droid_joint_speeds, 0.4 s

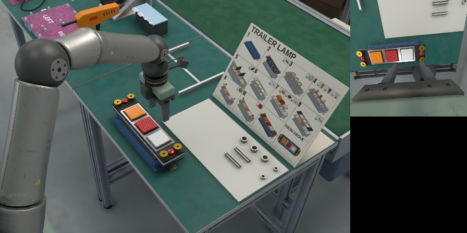R joints -39 31 -20 92 11 57 17, 547 224 198, 5 -1 -100, -2 -100 0, 60. Torso joints 514. Base. Camera 38 -549 1089, 42 57 -70, 81 -59 1

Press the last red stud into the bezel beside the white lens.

[0.01, 0.05, 0.03, -0.13, 0.03, 0.16, 0.02, 0.45, 0.000, 0.000, 0.000, 0.000]
